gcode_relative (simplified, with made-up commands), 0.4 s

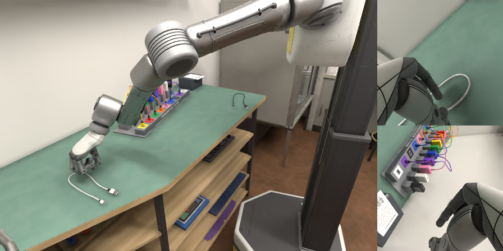R 616 -484 1080, 70 -30 -65, 38 92 -1, 10, tips 15 32 134, 16 70 136, 7 47 81, -11 43 72. L 722 492 851, 0 0 -100, -43 -90 0, 6, tips 17 -35 123, 19 -67 124, 6 -47 80, -11 -43 71. Base. Camera 151 986 1373, 32 -82 -48, -94 -34 -4

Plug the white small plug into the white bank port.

T1 G91 G1 X0.2 Y-0.3 Z-0.2 A0.0 B0.0 C0.0 S10.7
T2 G91 G1 X0.4 Y0.8 Z-23.0 A0.0 B0.1 C0.2 S5.6
